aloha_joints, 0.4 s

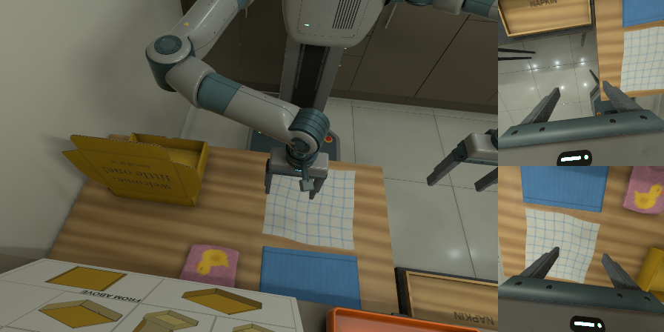R joints 87 22 -90 92 -93 89 -110, 629 -67 140, 0 0 -100, 0 -100 0, 107. L joints 101 56 -100 106 -84 87 -130, 581 340 202, 0 0 -100, 0 -100 0, 107. Torso joints 697. Base. Camera 989 -135 835, -52 -6 -85, -13 99 1
[1.759, 0.969, -1.746, 1.849, -1.473, 1.522, -2.271, 0.84, 1.512, 0.390, -1.567, 1.607, -1.627, 1.556, -1.924, 0.84, 0.697, 0.000, 0.000, 0.000]

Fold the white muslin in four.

[1.695, 0.794, -1.770, 1.740, -1.508, 1.447, -2.214, 0.68, 1.482, 0.393, -1.580, 1.538, -1.656, 1.521, -1.993, 0.68, 0.699, 0.000, 0.000, 0.000]
